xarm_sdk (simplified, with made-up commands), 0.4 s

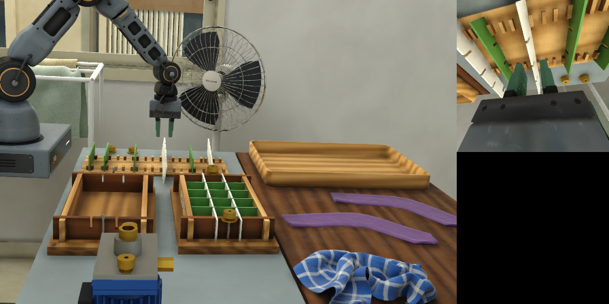R 468 165 119, -1 0 -100, -100 -6 1, 27. Base. Camera 534 -1605 563, 8 96 -27, 100 -6 7
arm.set_servo_cartesian([468.5, 165.3, 118.6, 179.7, 0.0, -86.4])
arm.set_gripper_position(242)
base.move(0.0, 0.0, 0.0)

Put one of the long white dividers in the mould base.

arm.set_servo_cartesian([468.8, 166.2, 114.1, 179.8, 0.1, -86.5])
base.move(0.1, 0.0, 0.0)
